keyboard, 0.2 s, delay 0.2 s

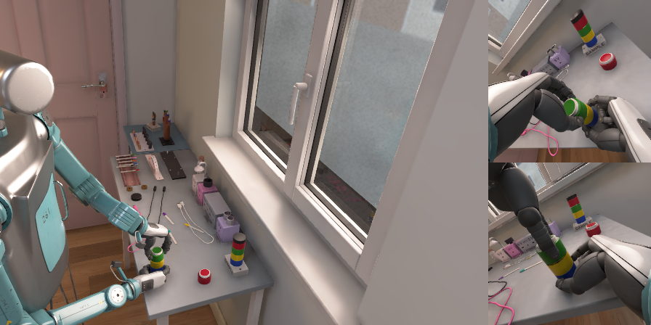R -199 967 943, -5 38 93, 100 0 6, 24, tips 16 20 124, 15 73 125, 6 45 63. L -198 902 946, 0 100 1, -68 0 -73, 37, tips 16 -19 124, 24 -71 125, 6 -71 125. Base. Camera 980, 5 49 87, 99 -11 0

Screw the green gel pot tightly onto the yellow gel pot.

R> x15 L> f1 s1 e20 x15
